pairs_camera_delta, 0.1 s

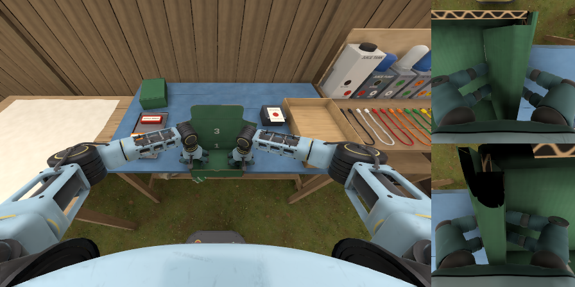R 120 101 725, 1 58 82, -100 -1 1, 6, tips 19 -13 106, 19 9 104, -19 10 105, -19 -12 105. L -97 92 712, 4 58 81, -100 2 4, 41, tips 18 28 114, 19 -29 117, -19 -26 113, -19 26 114. Base. Head 0 54. Camera 1445, 0 -58 -81

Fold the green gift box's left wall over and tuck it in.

R: position x=+1 y=+5 z=+7 rotation rx=-0.3 ry=-0.3 rz=+0.0 grip=-3 thumb thumb_x=+0 thumb_y=+3 thumb_z=-3 index index_x=+0 index_y=-2 index_z=-2 middle middle_x=+0 middle_y=-1 middle_z=-1 ring ring_x=+0 ring_y=+4 ring_z=-2 | L: position x=-1 y=+0 z=+2 rotation rx=-0.1 ry=-0.4 rz=+0.3 grip=-4 thumb thumb_x=+0 thumb_y=-1 thumb_z=-1 index index_x=+0 index_y=+2 index_z=-2 middle middle_x=+0 middle_y=+1 middle_z=-1 ring ring_x=+0 ring_y=-2 ring_z=-2 | base forward=+0 left=+0 turn_left=+0.0 | head pan=+0.1 tilt=-0.1
